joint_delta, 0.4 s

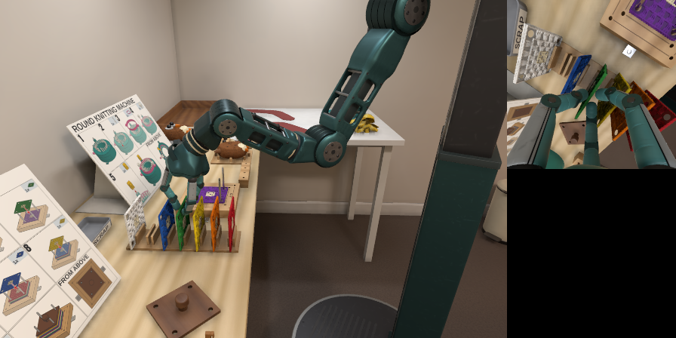R joints -51 22 96 -19 -72 -158, 434 371 107, 16 8 -98, -87 -46 -18, 14, tips 0 -15 153, 14 8 152, -13 8 153. Torso joints 695. Base. Camera -50 853 503, 47 -78 -41, -86 -51 -1

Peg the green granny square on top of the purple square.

R500498495499506502486t500503499i494497500m507495499 B500500500
